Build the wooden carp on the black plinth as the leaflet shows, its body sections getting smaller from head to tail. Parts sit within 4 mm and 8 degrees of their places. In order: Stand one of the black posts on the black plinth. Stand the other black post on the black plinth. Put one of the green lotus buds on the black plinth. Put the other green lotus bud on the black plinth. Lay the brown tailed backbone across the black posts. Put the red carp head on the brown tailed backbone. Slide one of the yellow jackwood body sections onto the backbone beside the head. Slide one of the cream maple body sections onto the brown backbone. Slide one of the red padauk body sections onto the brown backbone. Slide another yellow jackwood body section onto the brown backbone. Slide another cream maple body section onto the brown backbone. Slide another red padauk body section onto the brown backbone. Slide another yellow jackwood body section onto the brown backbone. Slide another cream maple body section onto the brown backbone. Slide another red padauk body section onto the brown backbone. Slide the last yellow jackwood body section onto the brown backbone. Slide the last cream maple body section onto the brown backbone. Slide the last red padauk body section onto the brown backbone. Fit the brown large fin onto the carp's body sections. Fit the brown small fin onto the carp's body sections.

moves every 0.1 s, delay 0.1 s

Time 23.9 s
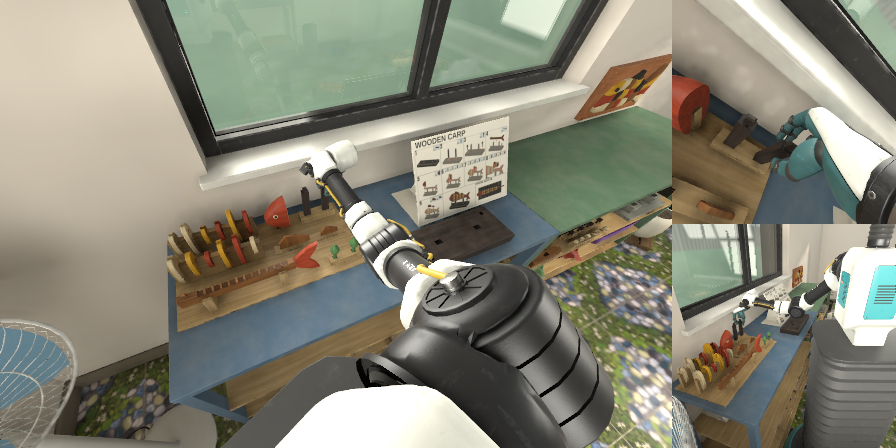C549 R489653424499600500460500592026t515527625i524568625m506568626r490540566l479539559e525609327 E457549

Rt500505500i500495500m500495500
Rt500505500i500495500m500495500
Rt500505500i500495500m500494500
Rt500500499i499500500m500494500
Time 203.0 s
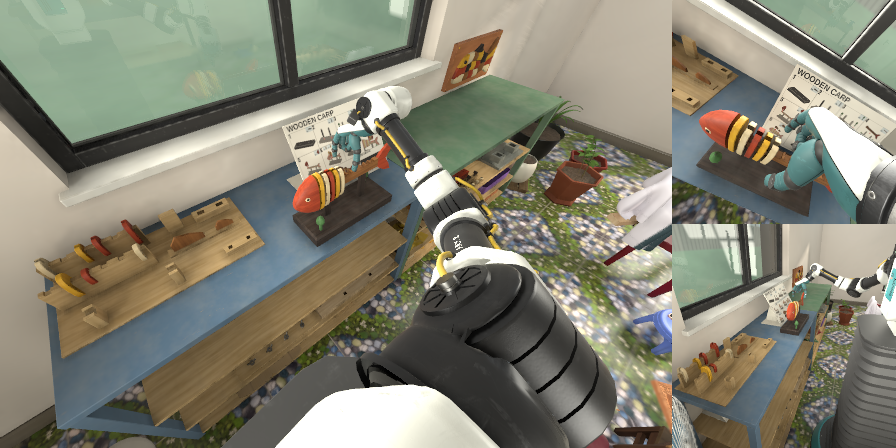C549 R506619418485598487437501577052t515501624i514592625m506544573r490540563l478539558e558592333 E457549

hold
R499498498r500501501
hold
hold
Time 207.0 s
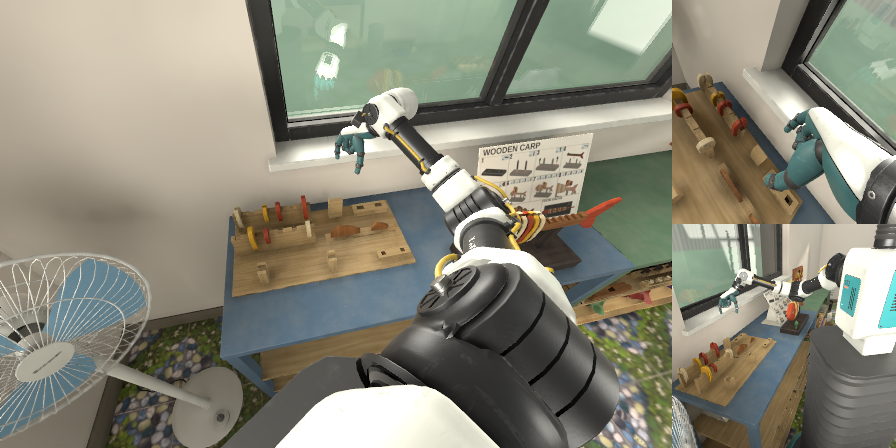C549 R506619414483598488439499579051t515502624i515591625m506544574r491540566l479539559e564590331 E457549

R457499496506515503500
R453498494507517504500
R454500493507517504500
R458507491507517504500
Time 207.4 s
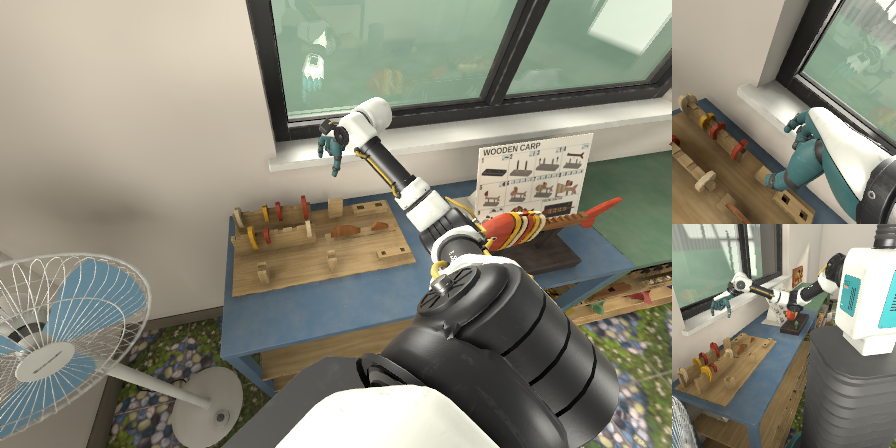C549 R491619414477597499456490589051t515502624i515591625m506544574r491540566l479539559e554601329 E457549

R462518490507516503500
R471533491506512502500
R479546493504509502500
R487552496503506501500
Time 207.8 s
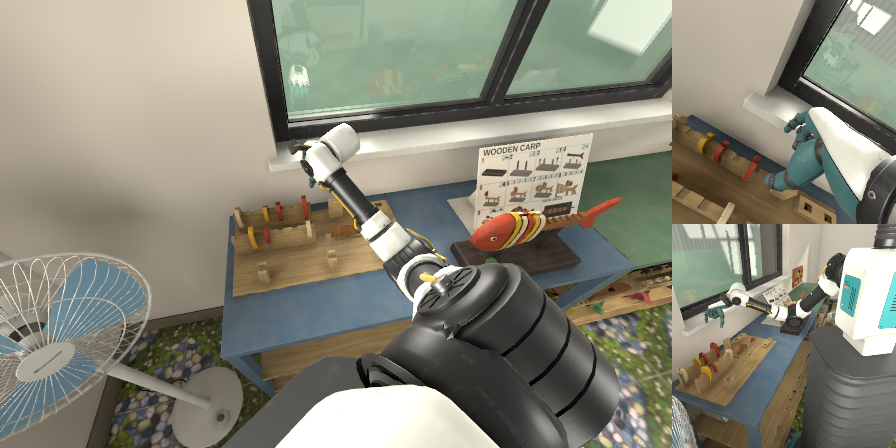C549 R478627411474596511473482595051t515502624i515591625m506544574r491540566l479539559e538615321 E457549

R491551497502504501500
R493541498502503500500
R495529498
R497514498501501500500
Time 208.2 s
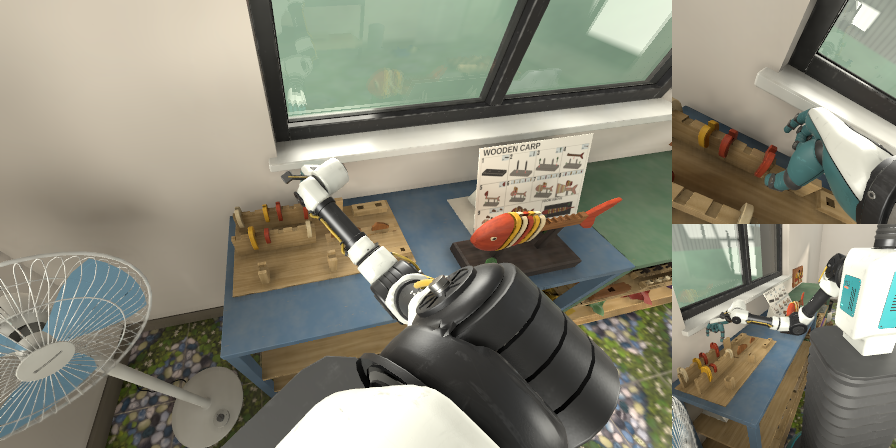C549 R474646411474595515479480596051t515502624i515591625m506544574r491540566l479539559e531621312 E457549

R499505498
hold
hold
R499506502498500500500t500505500i500494500
R498514506495500499500
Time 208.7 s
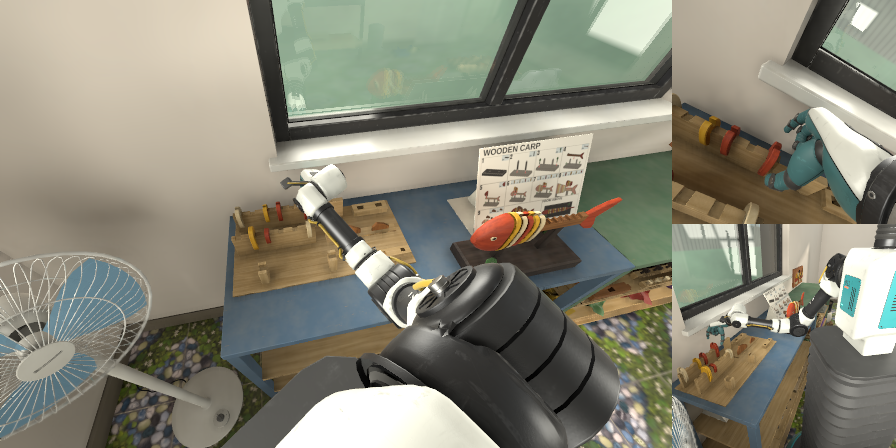C549 R473649411474595515479479596051t515502624i515591625m506544574r491540566l479539559e530622311 E457549

R497520509493500499500i500495500
R497520509493500498500t500504500i500495500
R497521506492500498500t500504500i500495500
R498520504492500498500t500504500i500495500
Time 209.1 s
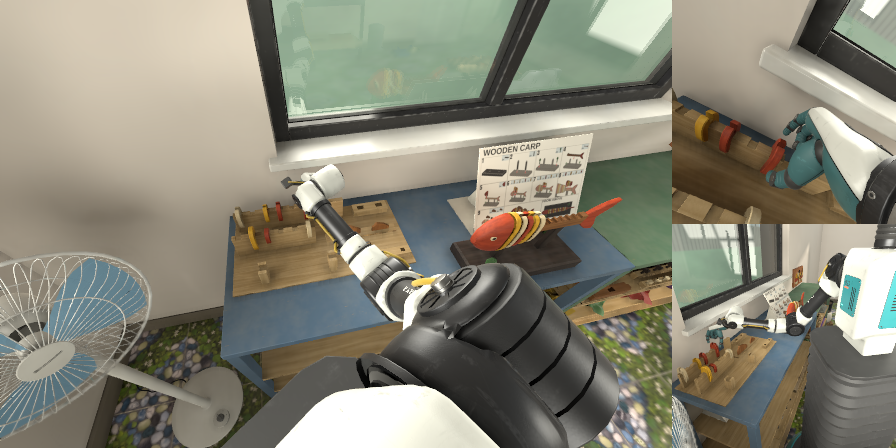C549 R473656414475597508479487597042t515507624i515584625m506544574r491540566l479539559e526620314 E457549

R499518501492500498500t500504500i500495500
R500514500493500498500t500504500i500495500
R500508499i500495500
R500503499498501500500t500504500i500495500
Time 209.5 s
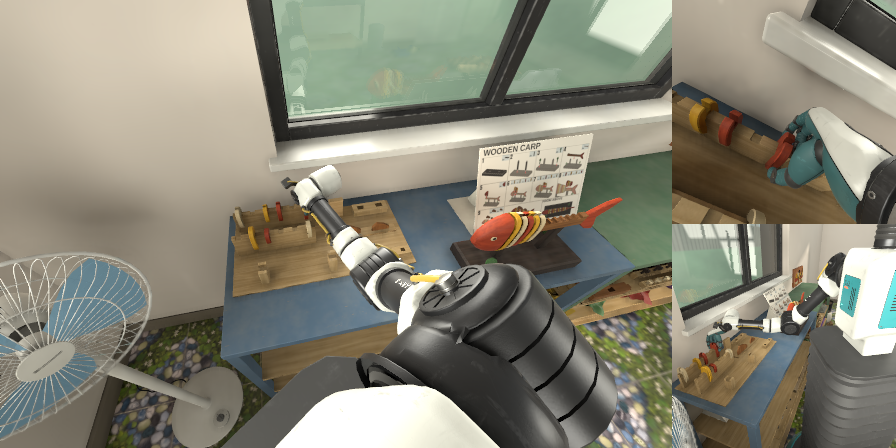C549 R472663415478597497479498598034t515512624i515578625m506544574r491540566l479539559e520617318 E457549

Rt500504500i500495500
R501498498500500500500t500502500i500498500
Rt500506499i500494499m500500499r499500499l500500499
Rt501510499i501489498m500500497r499500497l500500497
R500498499t501510499i501488498
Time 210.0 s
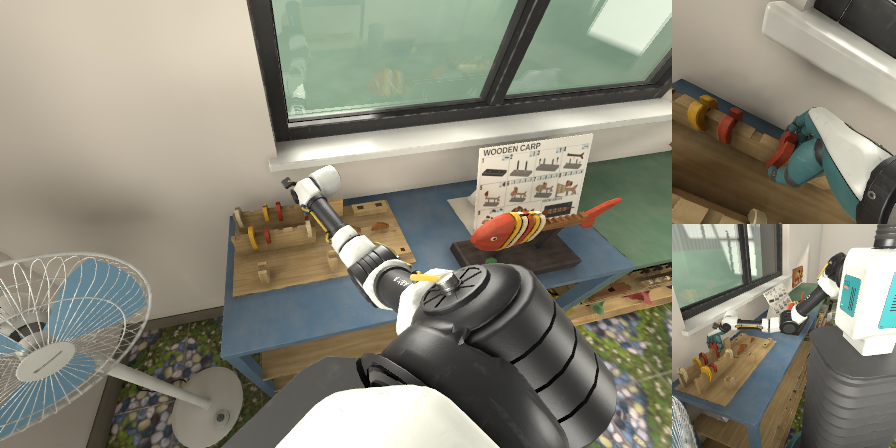C549 R472665415478597495479500598030t515514624i515575626m506544574r490540565l479539559e520616318 E457549

Rt500512499i501487498m500500497r500500497
Rm500500497r500500497l501501498
Rm500500497l501501498
Rm500500497r500501497l500501498
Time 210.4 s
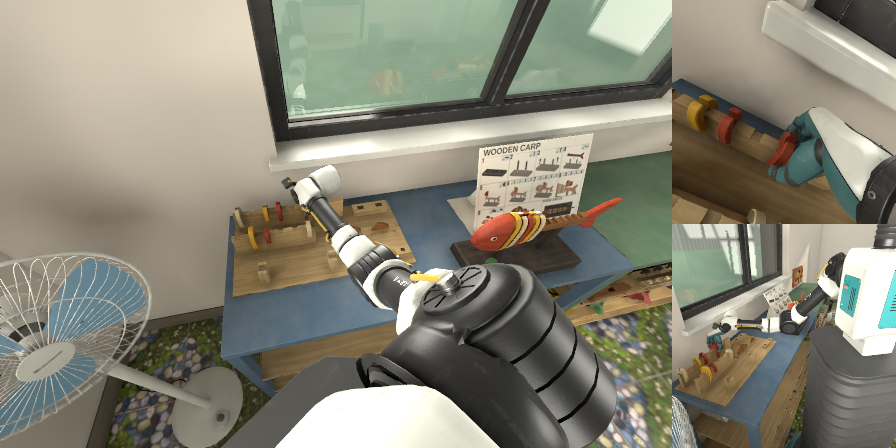C549 R472665415478597495479500598029t515515624i515574625m506544570r490540561l479540556e520616318 E457549

R500493499
R500485499m500500497r500501497l500500498
R500476498501500500500
R501470496504500501500m500500497r500501498l500501498
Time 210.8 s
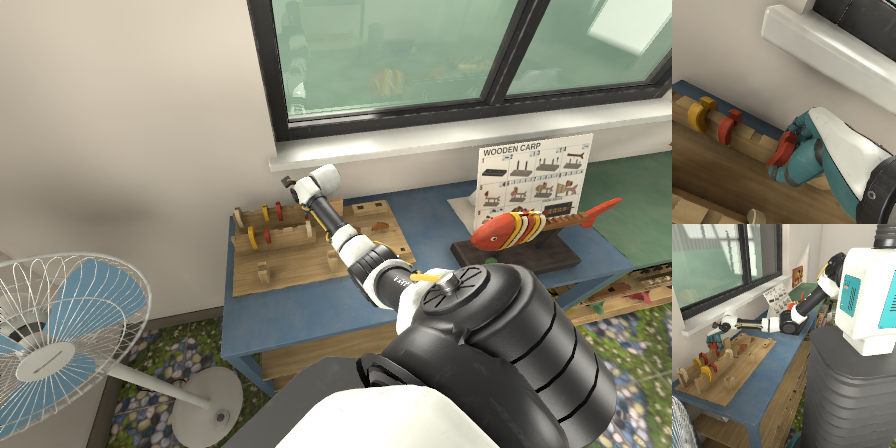C549 R472663415478597495479500598029t515515625i515574625m506544566r490541559l478541554e520616319 E457549

R501466494506500501500
R502463491507500501500
R502458487503500501500m500501499r500501499l500500499
R504454481498500500500
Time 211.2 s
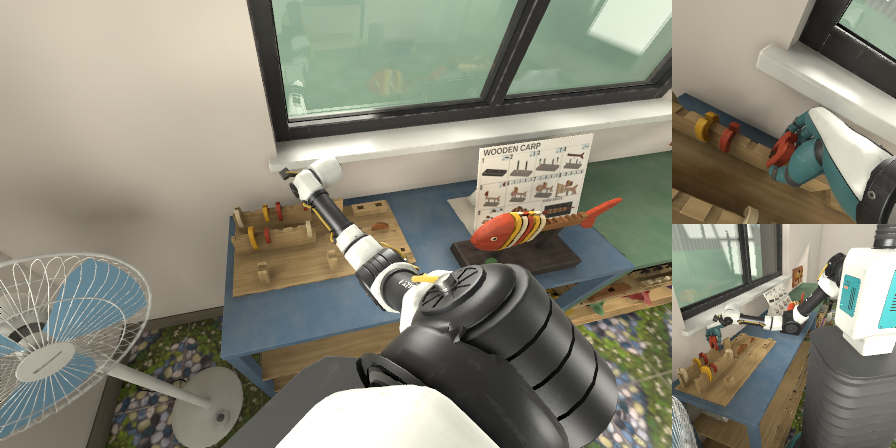C549 R473651413477597502479493598029t514515625i515575626m506544563r490542557l478542552e524618317 E457549

R505449480494500499500
R506446481493499499500
R508443488495498499500
R510441495497497499500
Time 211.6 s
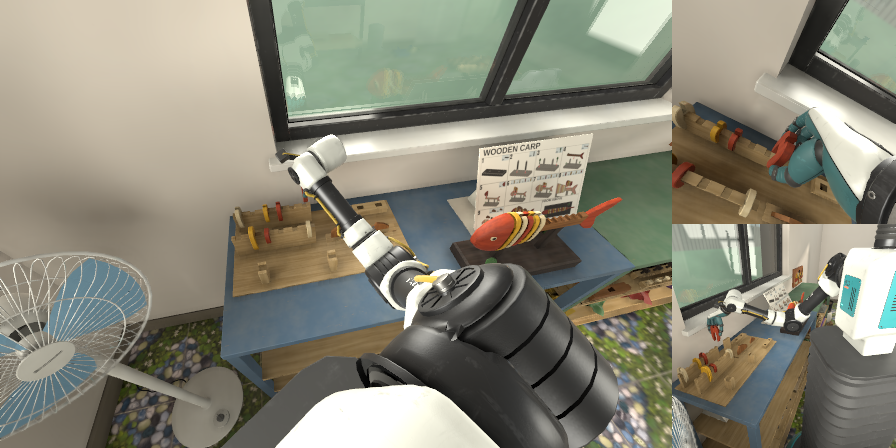C549 R475634407477597498479497598029t514515625i515574625m506545563r490543556l478542551e529617319 E457549

R515443502499495500500
R521446508499493500500
R531459512499490500500
R542476515499487500500
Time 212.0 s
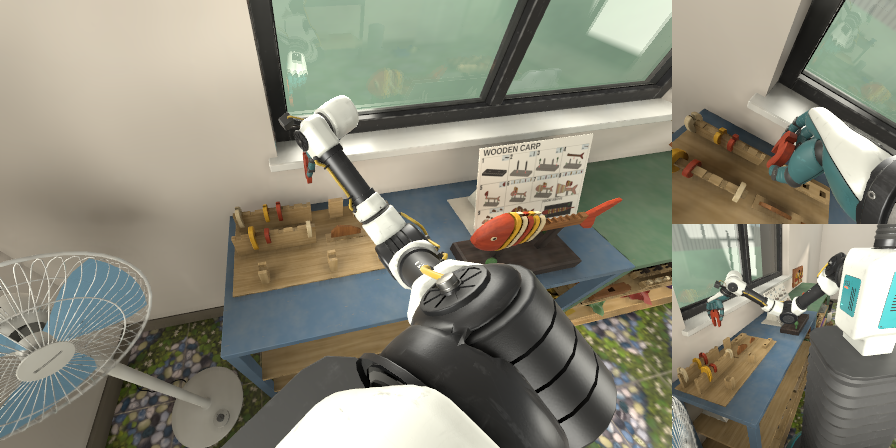C549 R480613407478597494474500596029t514515625i515574625m506545563r490543556l478542551e535608328 E457549

R549491516500485500500
R552497514500485500500
R545498511500487501500
R535497507500490500500
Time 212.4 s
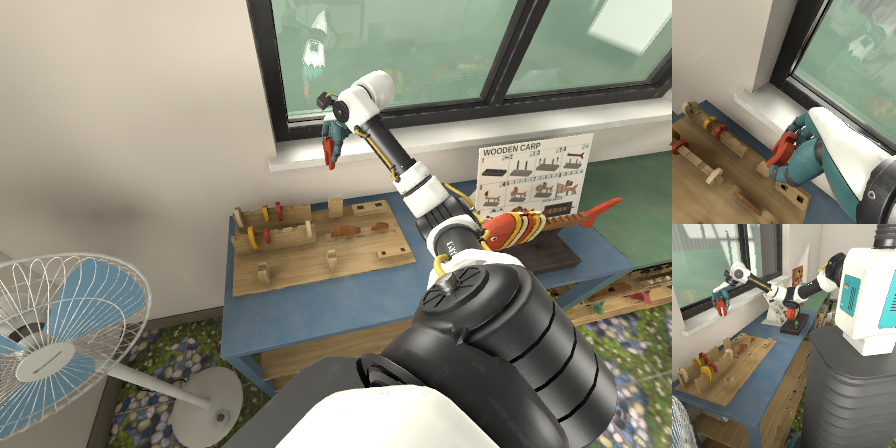C549 R497608413480598490456501590029t514515625i515574625m506545563r490543556l478542551e555595333 E457549

R521497503500494500500
R509498500501497500500
hold
hold
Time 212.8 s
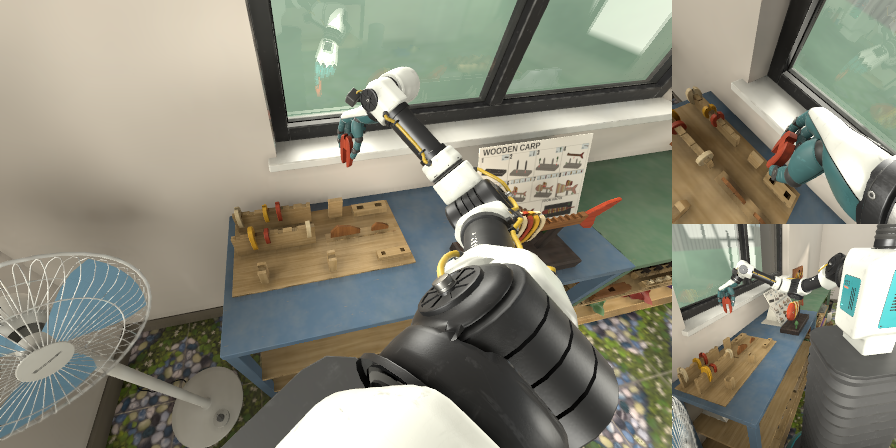C549 R507608415481597488448500585029t514515625i515574625m506545563r490543556l478542551e564587333 E457549

hold
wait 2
R499499499
hold
hold
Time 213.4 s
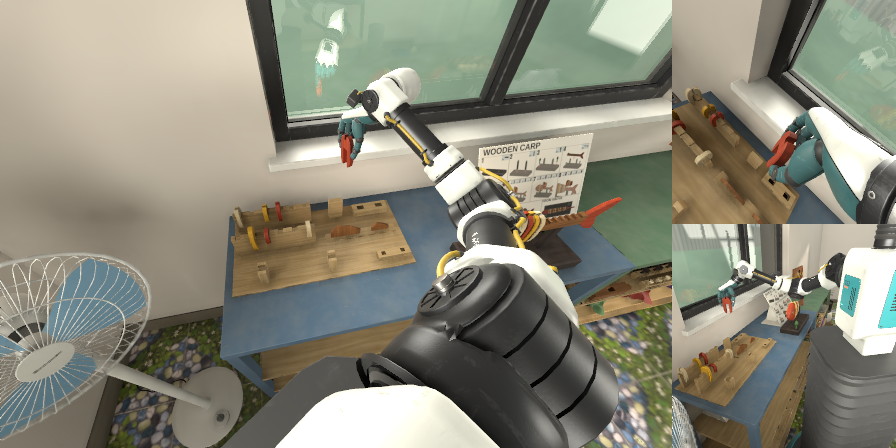C549 R507608415481597488448500585029t514515625i515574625m506545563r490543556l478542551e565587332 E457549

hold
hold
B498498496
Rt502512499 B493494489
B488489480
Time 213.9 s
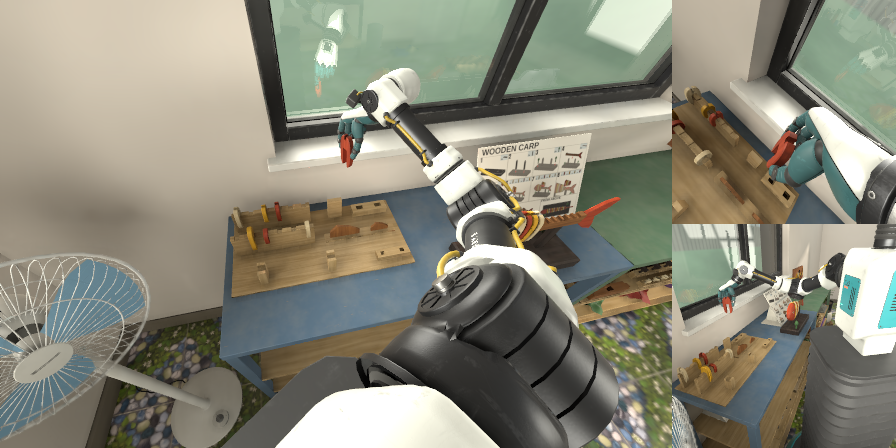C549 R507608415481598488448500585029t514515625i515574625m506545563r490543556l478542551e565587333 E457549

B482484472
B478480464
B474478459
B471476454
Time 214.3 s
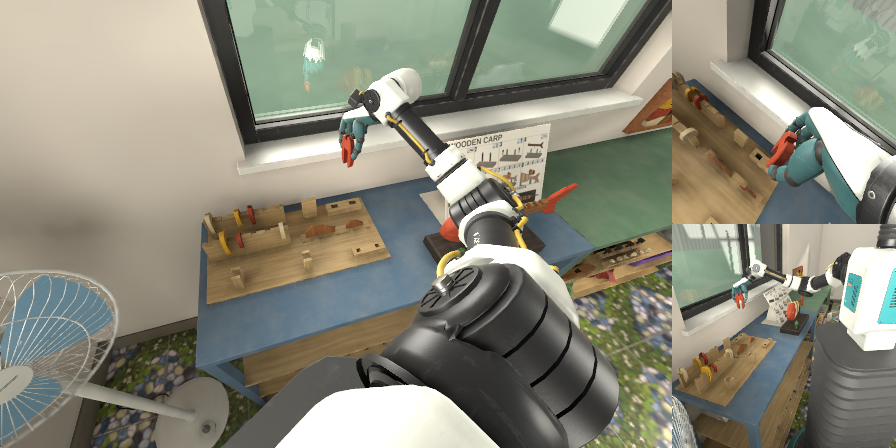C549 R508608415481597488448500585030t515515625i515574625m506545563r490543556l478542551e563586333 E457549

B469474451
R499497497500500500500 B468473449
R499498498 B468472448
B468473449
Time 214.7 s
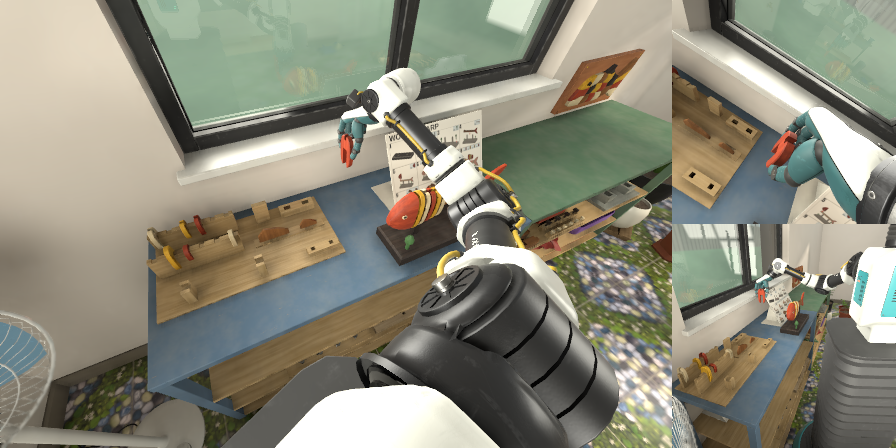C549 R507608415481597488448500585030t515515625i515574625m506545563r490543556l478542551e561587334 E457549

B470474451
B472476456
B475479460
B479483467
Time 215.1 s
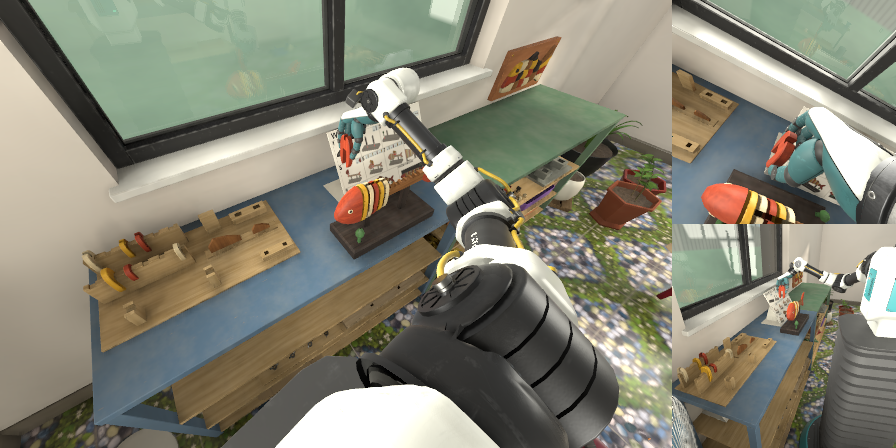C549 R506608415481597488448500585030t515515625i515574625m506545563r490543556l478542551e560587333 E457549

B485487475
Rt500512498 B490490483
B495495491
hold
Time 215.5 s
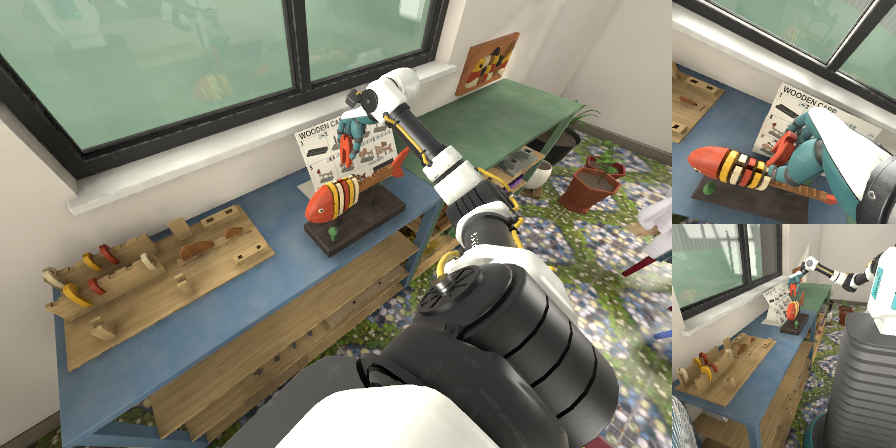C549 R506608415481597488448500585030t515515625i515574625m506545563r490543556l478542551e562587333 E457549

hold
hold
hold
hold
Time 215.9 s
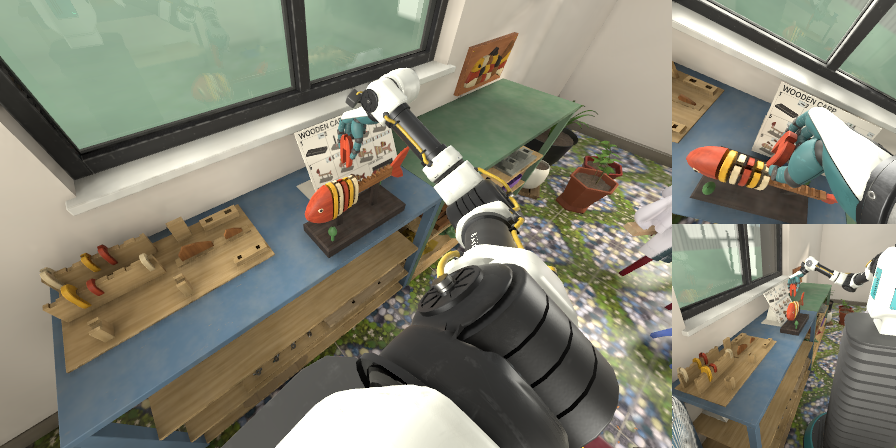C549 R507608415481597488448500585030t515515624i515574625m506545563r490543556l478542551e565587332 E457549

hold
hold
hold
R508500501500498500500
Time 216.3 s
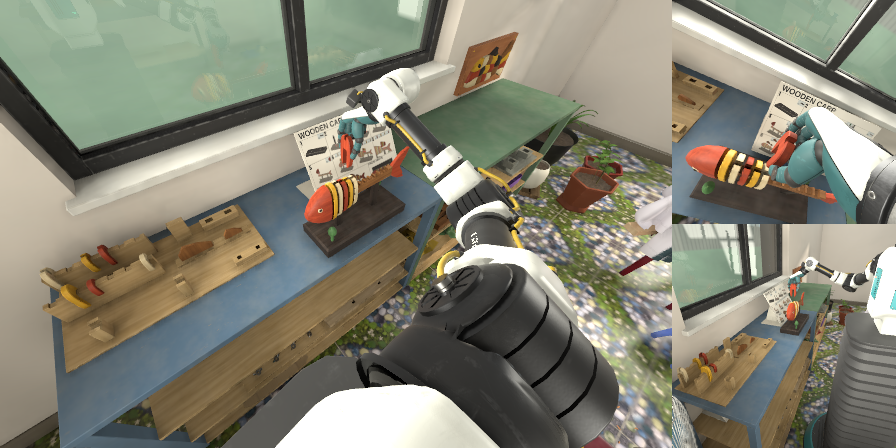C549 R507608415481597488448500585030t515515624i515574625m506545563r490543556l478542551e564587333 E457549

R517503503500495500500
R526513505500493500500
R526523504500492501500
R520531503500494501500
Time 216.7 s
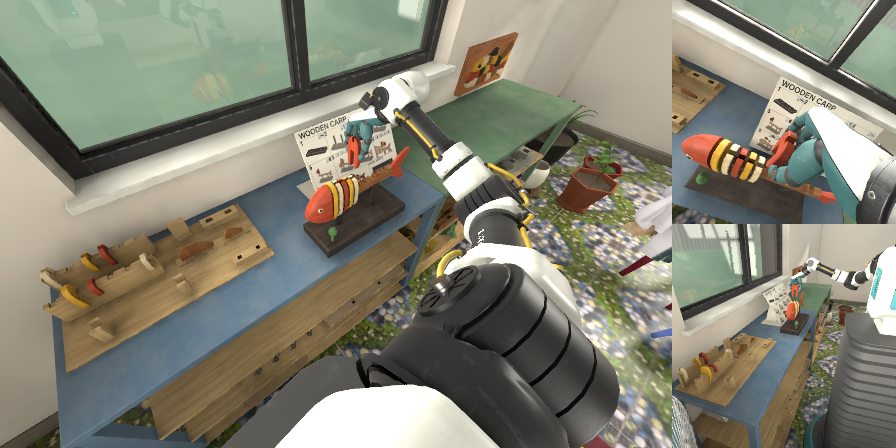C549 R513611417482597487442500582030t515515624i515574625m506545563r490543556l478542551e567584332 E457549

R511533500
R500527497500499500500
R495518494
R495508495
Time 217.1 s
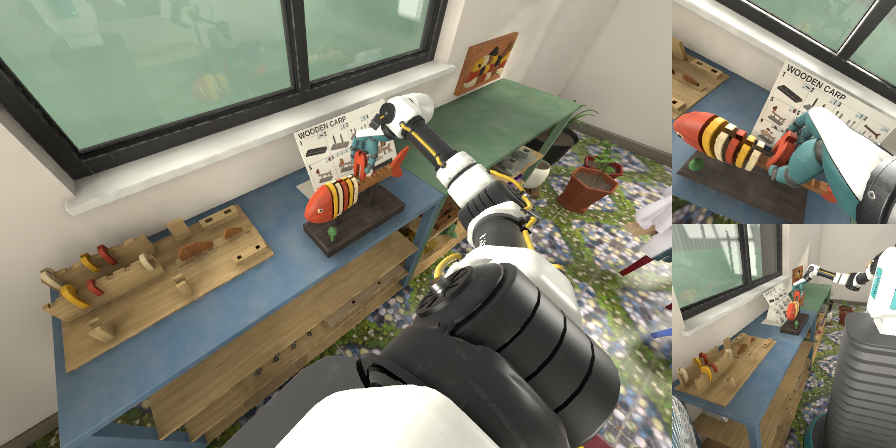C549 R517623417481597486439500579030t515515624i515574625m506545563r490543556l478542551e569586330 E457549

R497503496
hold
hold
hold
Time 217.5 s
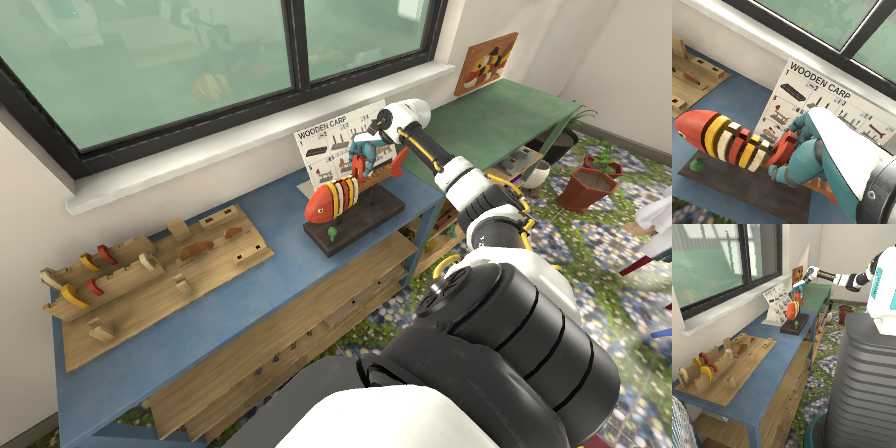C549 R516625416481597486439500579030t515515624i515574625m506545563r490543556l478542551e569587330 E457549

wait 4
R500497498
hold
hold
hold
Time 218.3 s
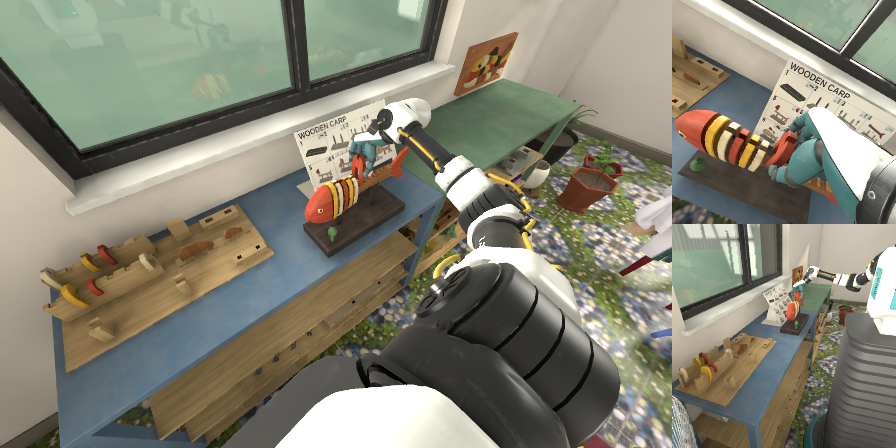C549 R516625416482597486439500579030t515515624i515574625m506545563r490543556l478542551e569587330 E457549

R500500498501499500500
R500502498
R500507498501499499500
R499512498501500498500
R498519498504500494500
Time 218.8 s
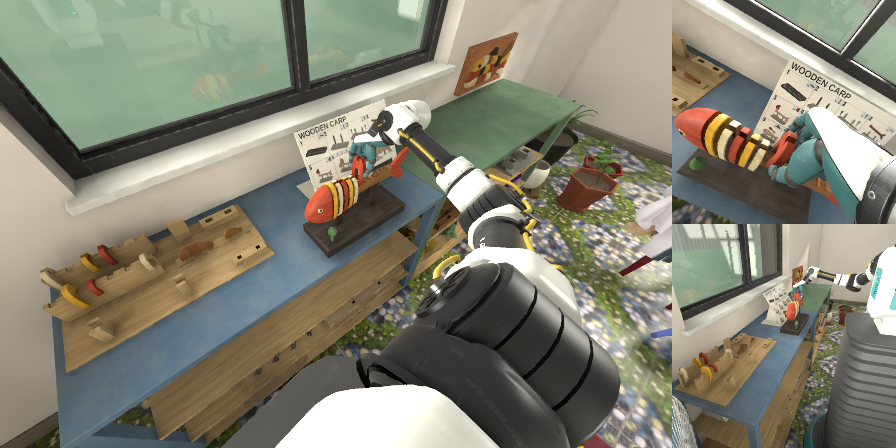C549 R516626416482597486438499578030t515515624i515574625m506545563r490543556l478542551e569587329 E457549

R498522497507500491500
R497521496508500490500
R498518497507500491500
R498511498505500494500
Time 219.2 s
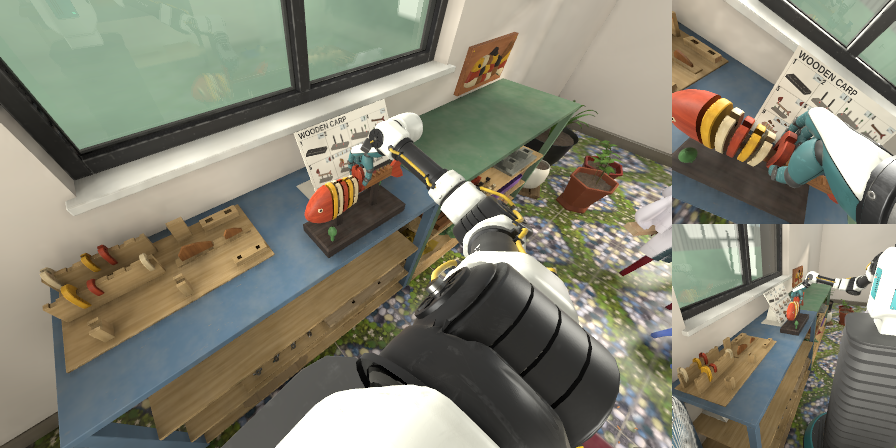C549 R516635416491599493438500578030t515515624i515574625m506545563r490543556l478542551e568593327 E457549

R499505498
R499500499501500499500t499512499
hold
hold
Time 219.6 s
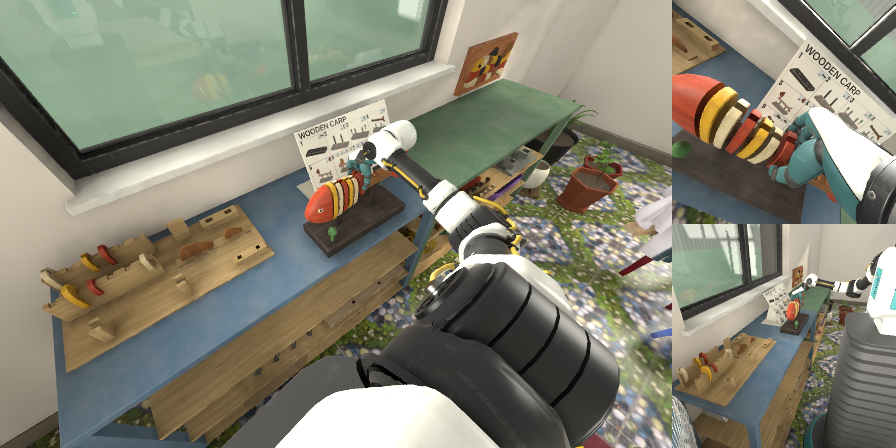C549 R516638416497600497438500578030t514515624i515574625m506545563r490543556l478542551e566596326 E457549

R500498498
hold
hold
hold
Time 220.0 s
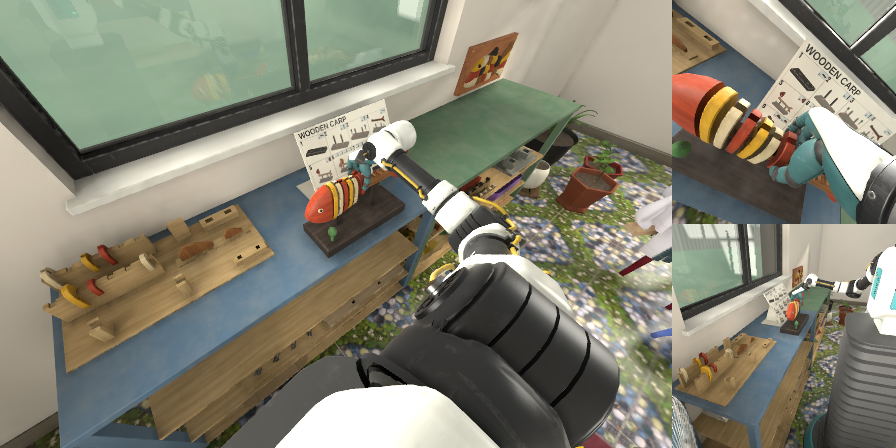C549 R516638416497600498438500578030t513515625i515574625m506545563r490543556l478542551e566596326 E457549

R499500499t502512498
R498503499500501499500
R498505499
R499504499
R499501498500500500500
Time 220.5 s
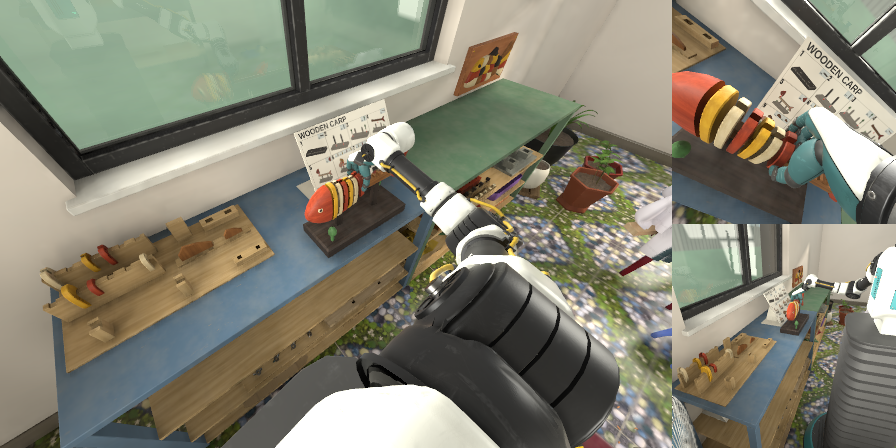C549 R515640416497600497438500579030t514515624i515574625m506545563r490543556l478542551e565598325 E457549

hold
R497499497
R497499497
R498501497498500502500
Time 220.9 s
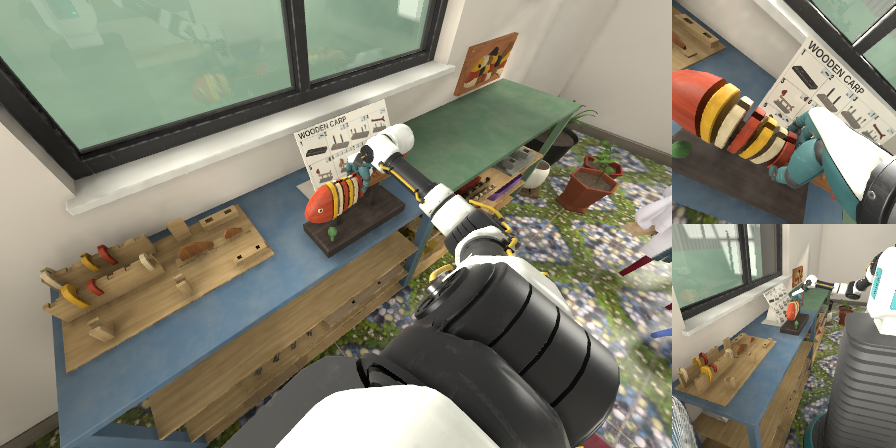C549 R515640416497600497438500579030t514515624i515574625m506545563r490543556l478542551e565598325 E457549

R499502498495500505500
R501503500493500509500
R502502501492500511500
R502501500494500509500
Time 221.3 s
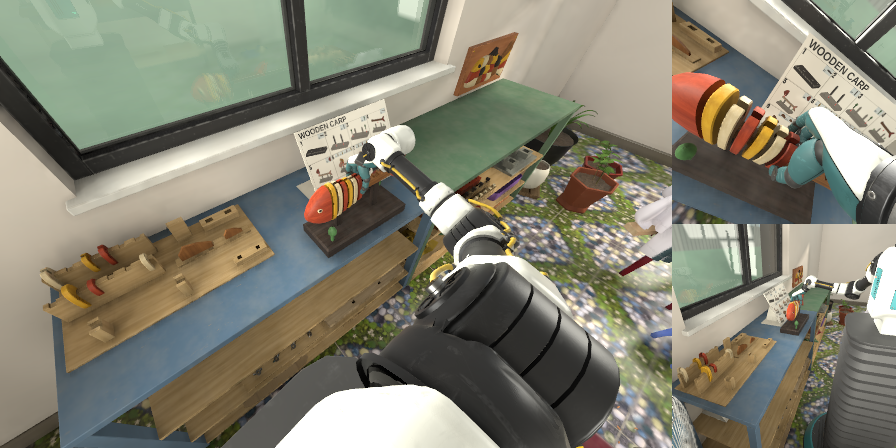C549 R515642415492599492438501579030t514515624i515574625m506545563r490543556l478542551e564597326 E457549

hold
hold
hold
Rt500507499i501492499
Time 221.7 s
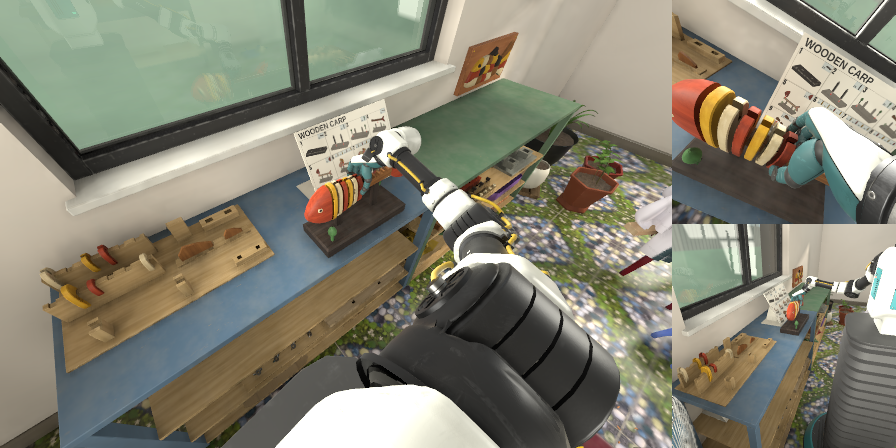C549 R515642415484598487438500579030t514515624i515574625m506545563r490543556l478542551e564596327 E457549

R499497499t500501500i500499500
Rt500498500i500502500
R500495499t500497500i500504500
R500487499t500493500i500509500m500499502r500499501l500499501
R500478499t501487500i500515500m500499506r500497503
